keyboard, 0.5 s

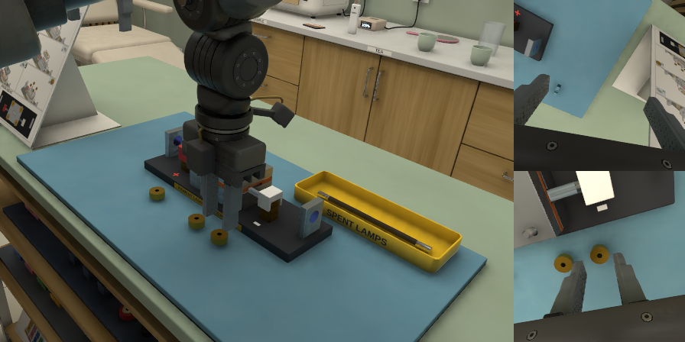R -26 348 515, 0 100 0, 68 0 -73, 32. L -259 160 808, 0 100 0, -87 0 49, 110. Camera 1258, 3 48 88, 100 -7 0

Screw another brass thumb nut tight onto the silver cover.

R> f9 s1 q8
